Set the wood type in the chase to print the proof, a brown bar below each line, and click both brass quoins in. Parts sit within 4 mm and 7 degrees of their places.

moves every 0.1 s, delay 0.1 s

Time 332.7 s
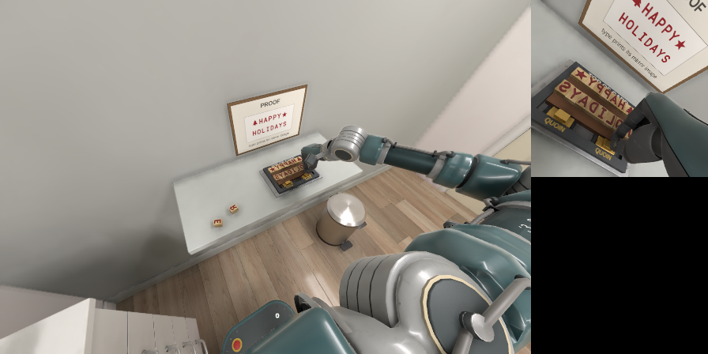C551 R540623358500600501453499588000t513540625i517551625m506545563r490543556l478542551e614560283

Rt502508498i501495499
Rt502511496i501492497m500500504
Rt502508498i501493498m500500498r500500498l500501498
R499498499t502505498i500497499m500500498r500500498l500500499
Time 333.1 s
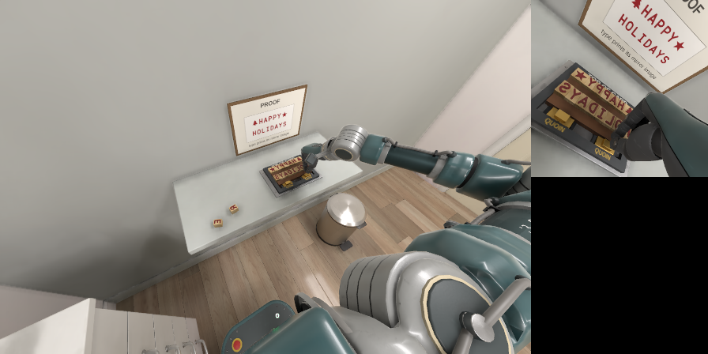C551 R540623358500600501453499588000t513541625i517550625m506544570r490541562l479540556e614560283

R499495499t502498499i500505501m500499500r500500501l501500500
R502490499t502488499i499515501m500499505r500499504l501499503
R509484499t501484499i498521501m500500506r500499505l501498503
R517480501t500486500i498518500r500499503l500499503
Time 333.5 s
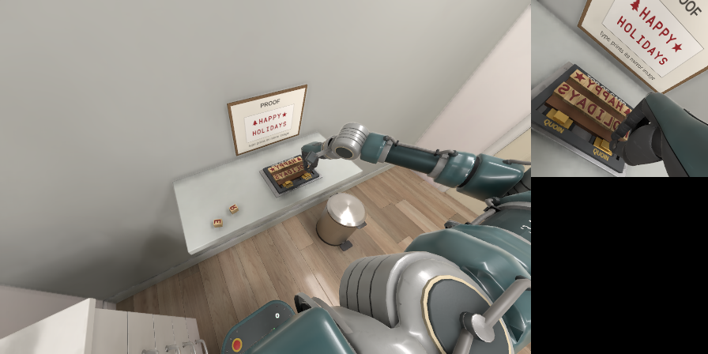C551 R540621358500600501453499588002t515534624i516558627m506543571r490540563l479539557e615561281

R525479502499500500500i499509499r500500502
R531479502
R533478502l500501501e505509481
R530478502e504509484
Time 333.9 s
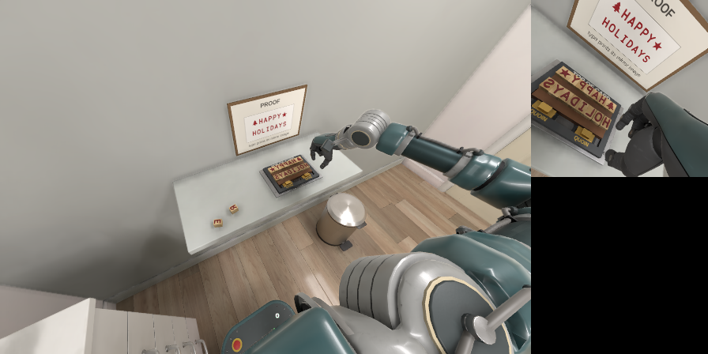C551 R552612359500600501453499588019t515523624i515571626m506544574r490540566l479539559e617563274

R523478502e502504491
R515482501499500500500e501502496
R506489500
hold
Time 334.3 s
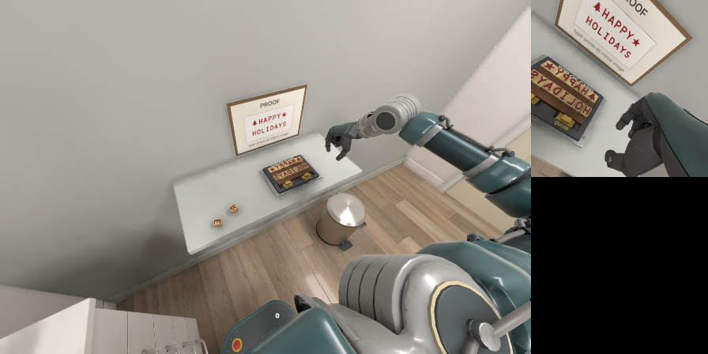C551 R560603361500600500453500588020t515523624i515571626m506544574r490540566l478539560e618565271

Rt501501500
hold
Rt500501500
hold
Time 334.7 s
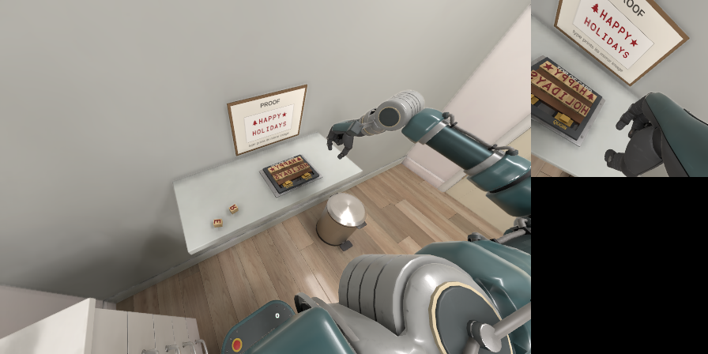C551 R561603361500600500453500588019t515523624i515571626m506544574r490540566l478539560e618565271

hold
hold
hold
hold
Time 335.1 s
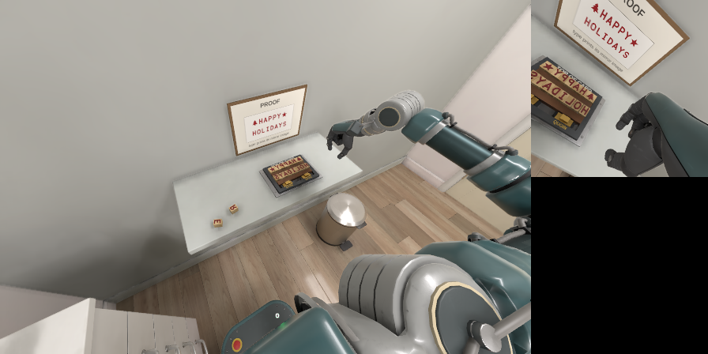C551 R561603361500600500453500588019t515524624i515571626m506544574r490540566l478539560e618565271

done
